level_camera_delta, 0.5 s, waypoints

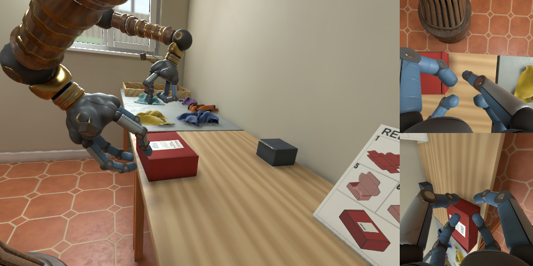R -134 242 521, 65 71 28, -74 50 45, 50, tips 0 -35 179, 35 0 179, 0 34 179, -34 0 178. L -186 194 952, -38 91 -17, -87 -29 39, 15, tips 0 0 179, 34 0 132, 0 -34 132, -34 0 132. Base. Camera 380, 3 31 95, 99 -10 0

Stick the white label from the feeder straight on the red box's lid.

R501500498500500500501t500500500i500500500m500500500r500500500 L500500502501500501501t500500500i500500500m500499500r499500499 B500500500
